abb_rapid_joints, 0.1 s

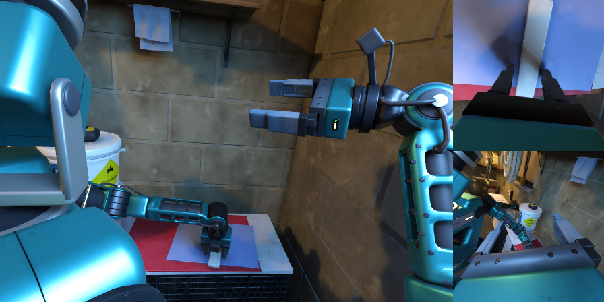R joints 66 29 -16 103 -53 78 -49, 370 -71 585, -22 97 -7, 88 23 42, 94. L joints 49 20 -66 77 -147 86 83, 534 135 30, 27 17 -95, 54 -84 0, 58. Torso joints 28. Camera 26 -259 621, 75 58 -32, 63 -77 9
T_ROB_R: MoveAbsJ [66.1,28.7,-16.2,102.8,-52.9,78.3,-48.8], vmax, fine, tool0;
T_ROB_R: g_MoveTo 94.0;
T_ROB_L: MoveAbsJ [49.0,20.0,-65.9,77.1,-147.1,85.5,83.4], vmax, fine, tool0;
T_ROB_L: g_MoveTo 57.6;
Set_torso [27.6];

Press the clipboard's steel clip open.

T_ROB_L: MoveAbsJ [50.3,20.7,-65.3,79.4,-146.0,87.8,82.9], vmax, fine, tool0;
T_ROB_L: g_MoveTo 60.6;
